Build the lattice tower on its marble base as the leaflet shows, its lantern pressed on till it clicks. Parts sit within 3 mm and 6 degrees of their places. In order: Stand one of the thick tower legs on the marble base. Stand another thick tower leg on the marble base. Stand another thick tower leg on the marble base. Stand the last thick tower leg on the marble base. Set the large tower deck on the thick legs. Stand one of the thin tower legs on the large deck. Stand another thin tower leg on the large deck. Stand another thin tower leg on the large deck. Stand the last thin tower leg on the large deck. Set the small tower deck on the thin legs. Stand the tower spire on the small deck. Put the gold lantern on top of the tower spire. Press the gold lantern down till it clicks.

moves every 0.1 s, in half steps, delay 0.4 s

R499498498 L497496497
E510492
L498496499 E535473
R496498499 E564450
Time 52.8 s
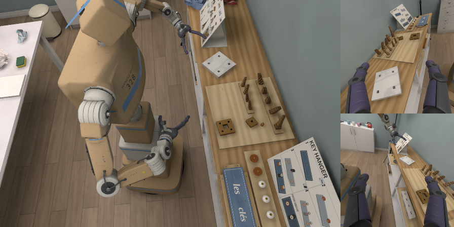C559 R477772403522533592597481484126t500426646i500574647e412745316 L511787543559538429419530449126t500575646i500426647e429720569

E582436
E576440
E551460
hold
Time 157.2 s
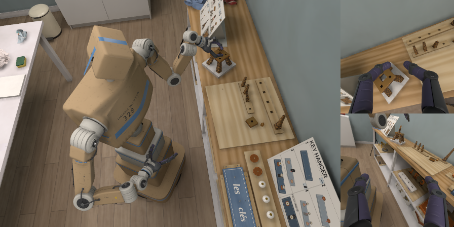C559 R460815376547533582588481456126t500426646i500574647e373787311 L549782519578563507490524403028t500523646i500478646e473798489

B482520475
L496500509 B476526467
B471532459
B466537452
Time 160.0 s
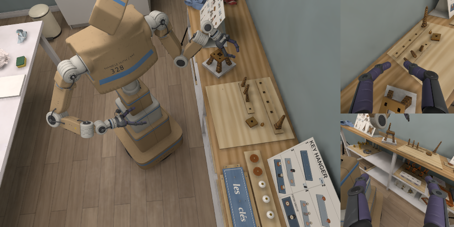C559 R421815434582533547555481419126t500426646i500574647e313787420 L569783513570563466441523422028t500523646i500478646e488797524

L520536451503534504500
L519536449503534504500
L520536451503534504500
L520538451502534502500
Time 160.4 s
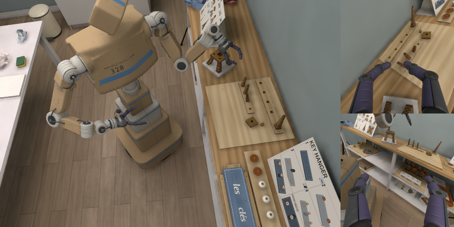C559 R421815433582533547555481419126t500426646i500574647e313787420 L573790503560564453426523437028t500523646i500478646e490792511

L520536451502534502500
L519536449504534501500
L520536451504532503500
L516530457503528504500
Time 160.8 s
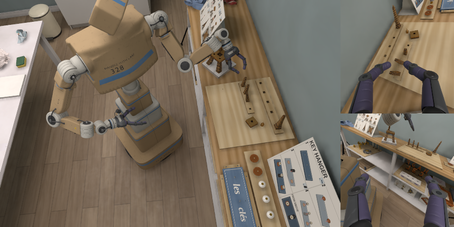C559 R421815433582533547555481419126t500426646i500574647e313787420 L577799492545566440412522458028t500523646i500478646e495784503

L514524468500522502500
L506512483500514500500
hold
L498496502
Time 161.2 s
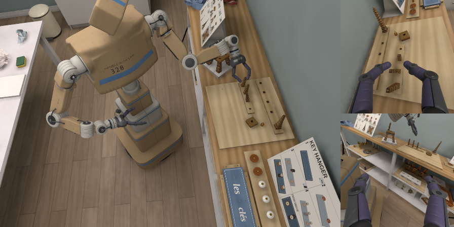C559 R421815433582533547555481419126t500426646i500574647e313787420 L581807481528569433404520481028t500523646i500478646e502777501

hold
L500502500
L503524496
L507548489500498500500
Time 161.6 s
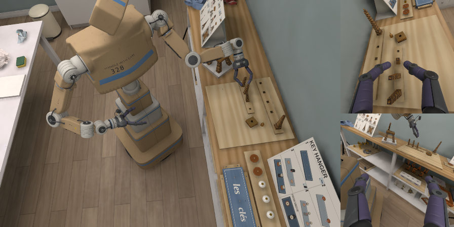C559 R421815434582533547555481419126t500426646i500574647e312787420 L582809479523569431403520487028t500523646i500478646e504775502

L512566482
L515572474
L514562470
L512550472
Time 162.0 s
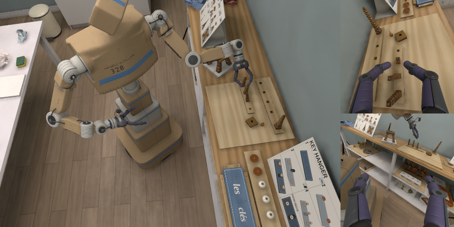C559 R421815434582533547555481419126t500426646i500574647e313787420 L583815477524569431403520487028t500523646i500478646e505775502

L511538476
L508524485
L501512492
hold
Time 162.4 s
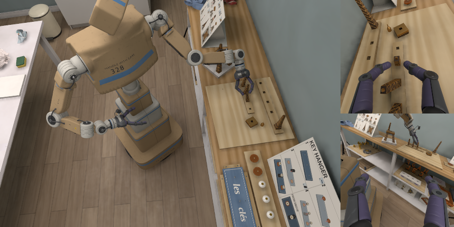C559 R421815434582533547555481419126t500426646i500574647e312787420 L587829471523569431403520487028t500523646i500478646e508773503

hold
hold
hold
hold
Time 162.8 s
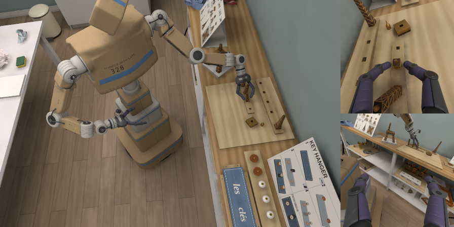C559 R421815434582533547555481419126t500426646i500574647e312787420 L588833469524569431403520486028t500523646i500478646e509772505

L499496504
hold
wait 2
Lt500494500i500504500
hold
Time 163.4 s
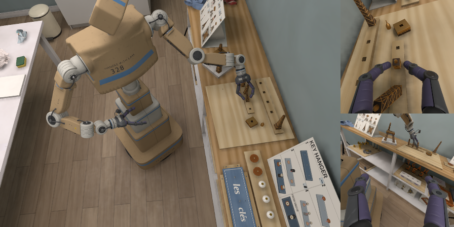C559 R421815434582533547555481419126t500426646i500574647e312787420 L588833469524569431403520486028t500523646i500478646e509772505

Lt500494500i500504500
Lt500494500i500504500
Lt500494500i500504500
Lt500494499i500504500
Lt500495498i500507498
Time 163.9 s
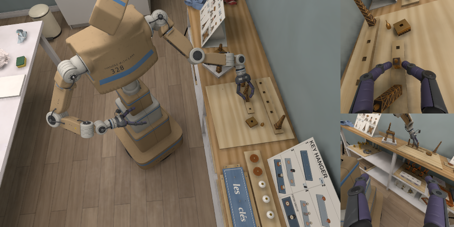C559 R421815434582533547555481419126t500426646i500574647e312787420 L588833469524569431403520486019t500517646i500481646e509772505

L498498500t500486493i500521490
Lt500477487i500534481
Lt500475485i500537478
L498488502t500475486
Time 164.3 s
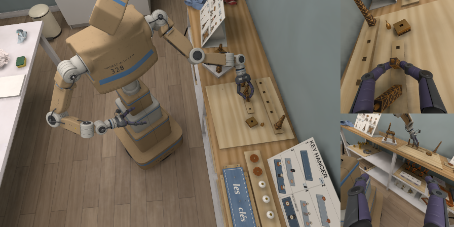C559 R421815434582533547555481419126t500426646i500574647e312787420 L588832469524569431403520486013t500513647i500483647e509772505

L498476502
L498458500t500476487
L498440500
L496424501500500500500
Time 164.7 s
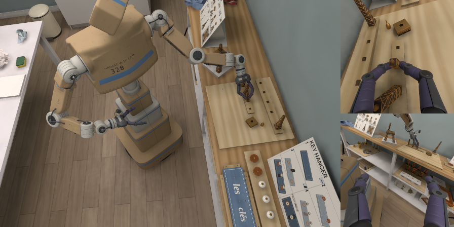C559 R421815434582533547555481419126t500426646i500574647e312787420 L588832469524569431403520486010t500511645i500484646e509772505

L494412501
L479410497500494500500
L455414492500488500500
L434418487500484500500
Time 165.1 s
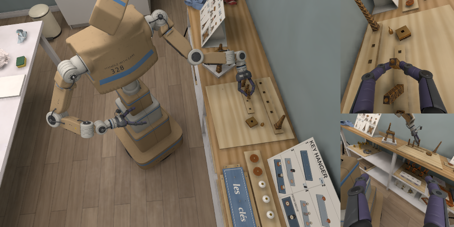C559 R421815434582533547555481419126t500426646i500574647e312787420 L588821469524569432403520486010t500511645i500484646e507771501

L425422484498482500500
L423424484498480500500
L423426484498480502500
L429432485498482502500
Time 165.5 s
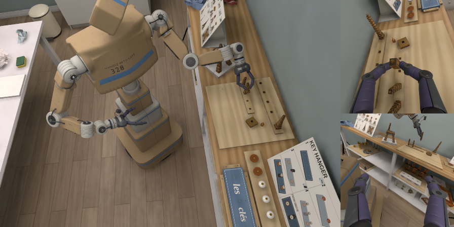C559 R421815434582533547555481419126t500426646i500574647e313787420 L580803468530569434405521478010t500511645i500484646e499776496

L438442488498486502500
L457462494498492500500
L480482499
L496494501
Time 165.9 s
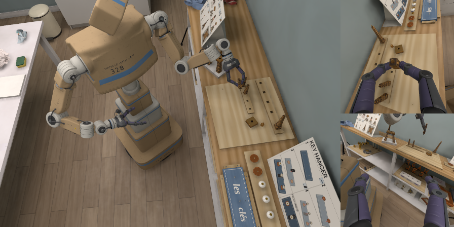C559 R421815433582533548555481419126t500426646i500574647e313787420 L565787464540569439409521464010t500511645i500484646e491788504

L500498502500500502500
hold
hold
hold
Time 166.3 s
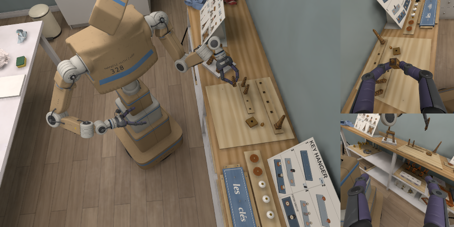C559 R421815433582533547555481419126t500426646i500574647e313787420 L559783463542569441410521460010t500511645i500484646e492790508

B498502500
B493506500
B485512500
B477518500
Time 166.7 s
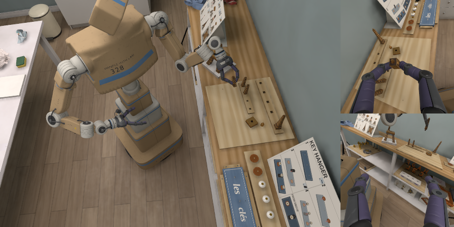C559 R421815433582533547555481419126t500426646i500574647e313787420 L559783463542569441410520460010t500511645i500484646e492790509

B469524499
B463529499
B457534500
B452538500
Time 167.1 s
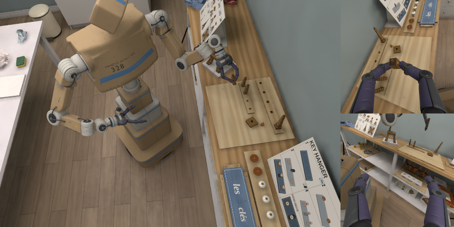C559 R421816441582533548555481419126t500426646i500574647e313787427 L560783470542569441410520460010t500511645i500484646e493790516

B449540500
B448541500
B446542499
B447542499
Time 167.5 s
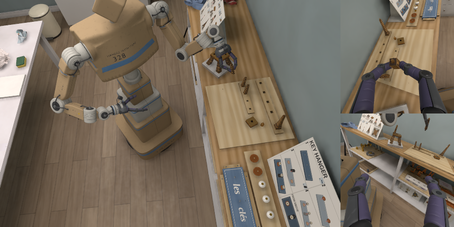C559 R421815463582533547555481419126t500426646i500574647e313787450 L560783492542569441410520460010t500511645i500484646e493790539

B450540500
B454537500
B459533499
B464529499
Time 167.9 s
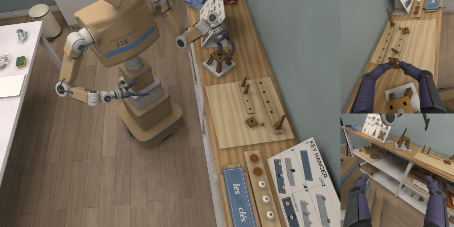C559 R422815491582533547555481418126t500426646i500574647e314787478 L561783520542569441410520461010t500511645i500484646e494790566

B471522500
B479516500
Lt500477488i500537478 B486511500
hold
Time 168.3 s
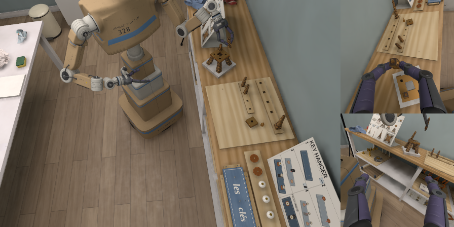C559 R423815514582533547555481418126t500426646i500574647e315787501 L562783543541569441410520461010t500511645i500484646e495790589

hold
hold
hold
hold
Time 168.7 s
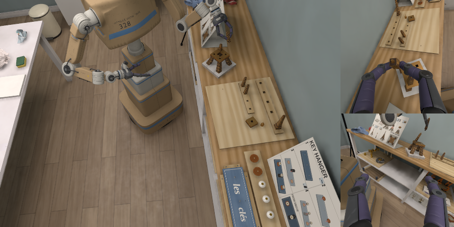C559 R423815522582533547554481418126t500426646i500574647e315787509 L562783551541569441410520461010t500511645i500485646e495790597

hold
hold
hold
L495504497500492498500
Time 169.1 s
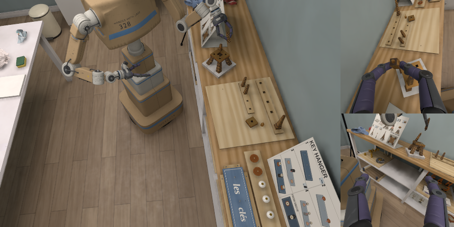C559 R423815522582533547555481418126t500426646i500574647e314787509 L562783551541569441410520461010t500511645i500485646e495790597

L491514493501482496500
L489520491503474495500
L486526488501472496500
L486540486501472494500
L488552489501478496500
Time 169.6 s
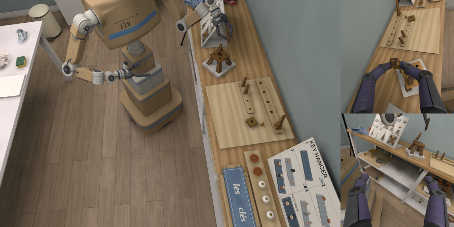C559 R423815522582533547555481418126t500426646i500574647e314787509 L561784550544569443412521457010t500511645i500485646e494792600

L493560495500486498500
L496560499
L496554501
L496538503
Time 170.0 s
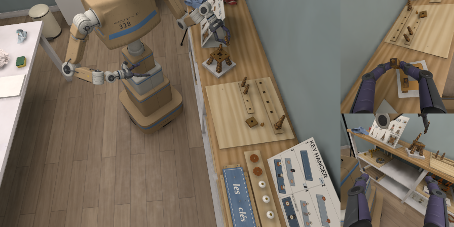C559 R423815522582533547555481418126t500426646i500574647e314787509 L559791547557568455423526441010t500511645i500485646e497795614

L499520504
L498504502
hold
L500498502
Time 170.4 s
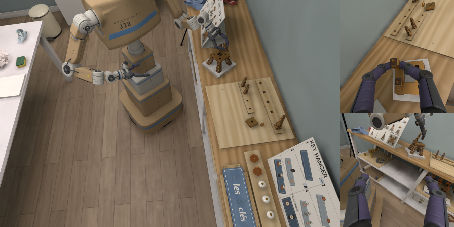C559 R423815522582533547555481418126t500426646i500574647e314787509 L559804547559568457425525438010t500511646i500485646e486799612

hold
hold
hold
L500498502
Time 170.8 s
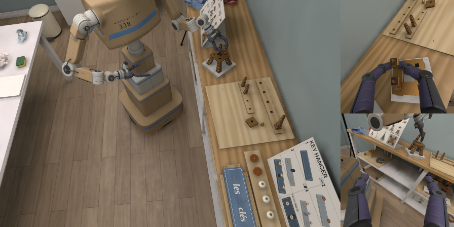C559 R423815522582533547555481418126t500426646i500574647e314787509 L559806547559568457426526438010t500511646i500485646e485800612

L501502504
L501504504
L498508502
L500508502
L500510502
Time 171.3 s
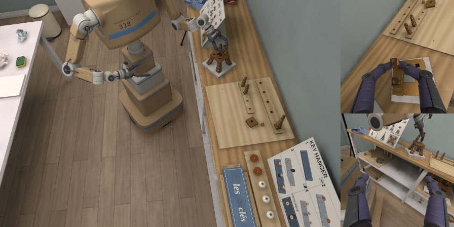C559 R423815522582533547555481418126t500426646i500574647e314787509 L559806547559568457426526438010t500511646i500485646e484800611

L498510502
L498508502
hold
hold
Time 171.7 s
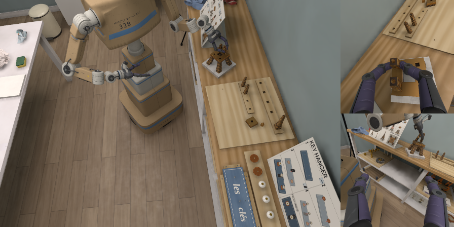C559 R423815522582533547555481418126t500426646i500574647e314787509 L559808547559568457425525438010t500511646i500485646e481800610

L500502502
hold
Lt500482491i500529485
L500500502t500494497i500511496
